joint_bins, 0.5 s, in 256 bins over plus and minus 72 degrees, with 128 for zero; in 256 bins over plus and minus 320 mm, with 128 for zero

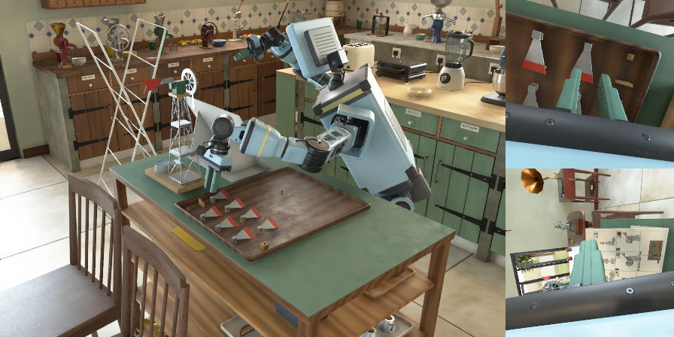R joints 137 42 -61 99 -102 68 -81, 605 -136 1265, 76 51 -40, -13 -49 -86, 0. L joints 131 78 -79 70 -104 98 40, 489 683 996, 19 18 -97, 77 -64 3, 24. Torso joints 341. Base. Camera 28 2076 1692, 20 -90 -40, -98 -22 -1

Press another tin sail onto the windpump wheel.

128 128 128 128 128 128 128 0 119 127 126 120 129 117 123 56 128 128 128 128
